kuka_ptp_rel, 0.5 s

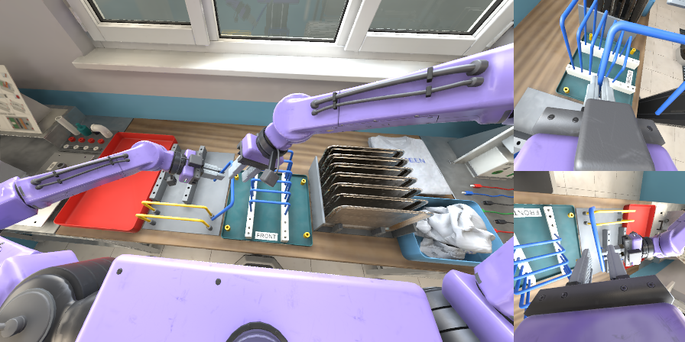R joints 149 16 49 120 7 -38 37, 347 73 1143, -11 56 -82, -15 81 57, 30. L joints 104 84 59 128 -39 -43 -54, 406 156 1032, 14 -80 -58, -98 -17 -1, 8. Torso joints 829. Base. Head 5 58. Camera 119 6 1531, 53 5 -85, 9 -100 0

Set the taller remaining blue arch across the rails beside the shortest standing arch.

R: PTP_REL {A1 -2.16, A2 -3.34, A3 0.35, A4 -0.74, A5 -0.76, A6 3.35, A7 -0.76}
L: PTP_REL {A1 -0.08, A2 0.06, A3 0.02, A4 -0.18, A5 0.60, A6 -0.14, A7 -0.52}
L: GRIP(0.0)
